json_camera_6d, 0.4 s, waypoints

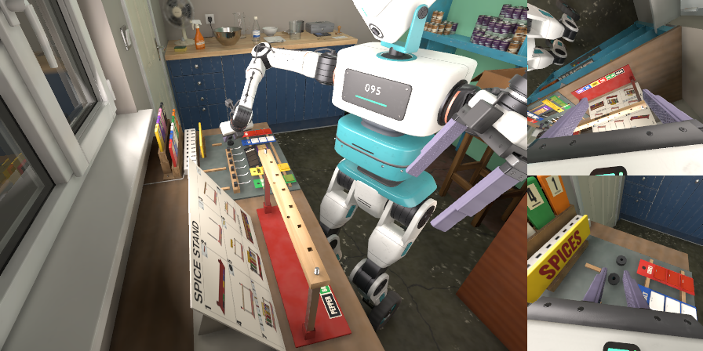R -151 -172 1266, -29 19 94, 89 -30 34, 38. L 280 30 477, -39 71 59, -13 60 -79, 128. Base. Camera 664, -3 -80 -60
{"right": {"position": [-0.151, -0.172, 1.266], "rotation": [-0.346, -0.934, 0.085, 0.892, -0.300, 0.338], "gripper": 0.038}, "left": {"position": [0.280, 0.030, 0.477], "rotation": [0.912, 0.384, 0.144, -0.125, 0.595, -0.794], "gripper": 0.128}, "base": [0.000, 0.000, 0.000]}

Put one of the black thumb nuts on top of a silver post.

{"right": {"position": [-0.151, -0.153, 1.279], "rotation": [-0.340, -0.937, 0.087, 0.892, -0.291, 0.346], "gripper": 0.038}, "left": {"position": [0.281, 0.030, 0.477], "rotation": [0.912, 0.384, 0.144, -0.125, 0.595, -0.794], "gripper": 0.128}, "base": [0.000, 0.000, 0.000]}
